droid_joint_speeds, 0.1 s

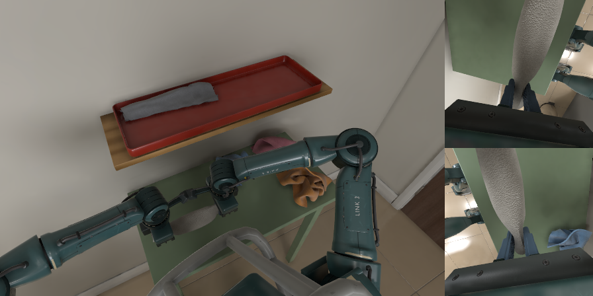R joints 124 34 -114 114 -73 74 -18, 415 -116 117, 13 0 -99, 99 1 13, 19. L joints 123 25 -113 110 109 -73 -12, 415 65 118, 14 1 -99, -99 0 -14, 18. Torso joints 249. Base. Camera 53 44 836, 60 -29 -75, -44 -90 -1

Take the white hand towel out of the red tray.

[-0.47, -0.20, -0.14, -0.54, -0.02, -0.11, -0.35, 0.84, -0.44, -0.16, -0.19, -0.52, -0.02, 0.11, -0.38, 0.85, -0.010, 0.000, 0.000, 0.00]
